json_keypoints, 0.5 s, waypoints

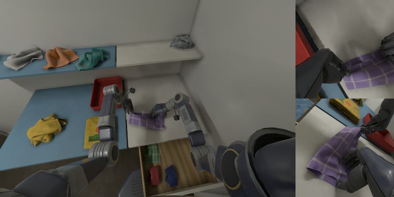R 477 -160 775, 1 1 -100, 25 97 1, 44, tips 15 17 124, 21 76 125, 4 76 125, -13 76 122, -27 79 109. L 524 20 823, -52 -23 -82, -85 19 49, 0, tips 11 -53 120, 20 -41 122, 3 -55 129, -13 -47 122, -28 -49 110. Base. Head -10 52. Camera 112 -18 1492, 60 -10 -79, -17 -98 0
{"right": {"points": [476.0, -160.9, 894.9, 469.1, -191.3, 774.7, 484.9, -129.1, 775.1], "thumb": [14.8, 17.0, 124.1], "index": [21.2, 76.4, 125.2], "middle": [4.0, 76.1, 125.2], "ring": [-12.8, 76.2, 121.5], "little": [-27.5, 78.7, 109.2]}, "left": {"points": [586.5, 48.1, 921.5, 515.8, 22.3, 827.6, 532.9, 18.6, 817.8], "thumb": [10.8, -53.1, 120.3], "index": [20.2, -40.6, 121.8], "middle": [2.9, -54.8, 129.2], "ring": [-12.7, -47.1, 122.0], "little": [-28.0, -49.5, 109.5]}, "base": [0.0, 0.0, 0.000], "head": [-0.174, 0.906]}

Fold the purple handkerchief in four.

{"right": {"points": [475.5, -161.2, 891.7, 468.1, -192.3, 771.6, 484.2, -129.1, 771.9], "thumb": [14.3, 15.5, 124.4], "index": [21.4, 76.2, 125.2], "middle": [4.0, 76.3, 125.3], "ring": [-12.8, 76.3, 121.5], "little": [-27.4, 79.0, 109.1]}, "left": {"points": [600.9, 38.2, 901.1, 528.3, 22.3, 806.3, 545.5, 18.6, 796.0], "thumb": [20.4, -82.2, 101.4], "index": [18.3, -27.0, 114.1], "middle": [5.3, -34.6, 118.3], "ring": [-12.7, -47.8, 121.9], "little": [-27.9, -49.5, 109.5]}, "base": [-0.1, 0.0, 0.000]}
